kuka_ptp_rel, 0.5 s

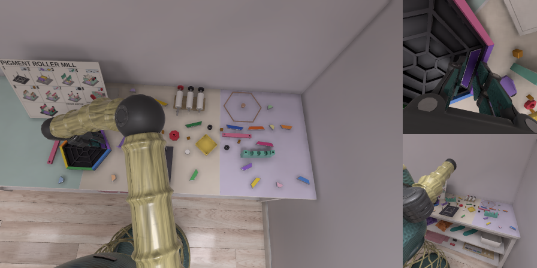R joints 104 -16 56 89 -82 -67 61, 595 294 40, 18 -23 -96, 60 -75 29, 24. Torso joints 691. Base. Camera 367 -207 1000, 36 2 -93, 19 -98 5

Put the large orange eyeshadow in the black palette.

PTP_REL {A1 4.67, A2 9.90, A3 1.84, A4 8.99, A5 -1.40, A6 1.36, A7 -8.38}
GRIP(29.1)
